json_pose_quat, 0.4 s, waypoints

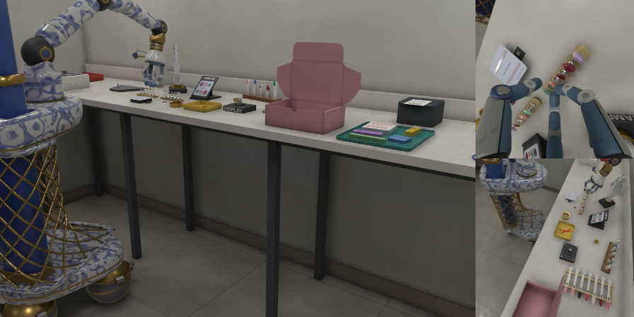R 519 -224 859, -27 9 -96, 92 -26 -29, 17, tips 0 -32 147, 7 4 147, -8 4 147. Base. Camera -1387 -1100 1153, 92 23 -30, 24 -97 -1
{"arm": {"position": [0.519, -0.224, 0.859], "rotation": [0.119, -0.789, -0.597, 0.081], "gripper": 0.017, "thumb": [0.000, -0.032, 0.147], "index": [0.007, 0.004, 0.147], "middle": [-0.008, 0.004, 0.147]}, "base": [0.000, 0.000, 0.000]}

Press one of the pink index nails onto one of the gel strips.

{"arm": {"position": [0.528, -0.227, 0.853], "rotation": [0.124, -0.814, -0.561, 0.085], "gripper": 0.016, "index": [0.007, 0.004, 0.146], "middle": [-0.007, 0.004, 0.147]}}
